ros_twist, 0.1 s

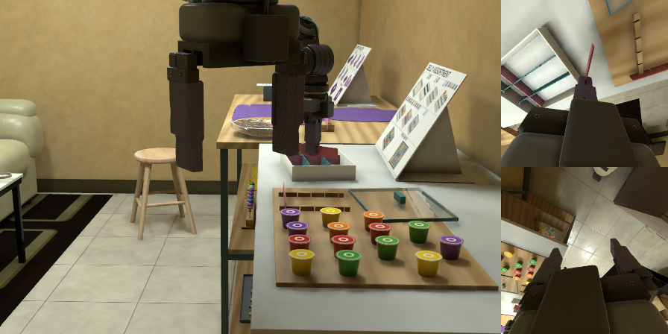R 578 -213 278, 0 0 -100, 0 -100 0, 94. L -34 441 90, 0 0 -100, 30 -95 0, 1. Base. Camera 1000 -517 389, -78 58 -24, 60 80 1

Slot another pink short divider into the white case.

right_twist: {linear: {x: 0.000, y: 0.000, z: 0.000}, angular: {x: 0.00, y: 0.00, z: 0.00}}
right_gripper: {position: 0.094}
left_twist: {linear: {x: -0.090, y: 0.109, z: 0.000}, angular: {x: 0.00, y: 0.00, z: 0.71}}
left_gripper: {position: 0.000}
cmd_vel: {linear: {x: 0.000, y: 0.000}, angular: {z: 0.00}}
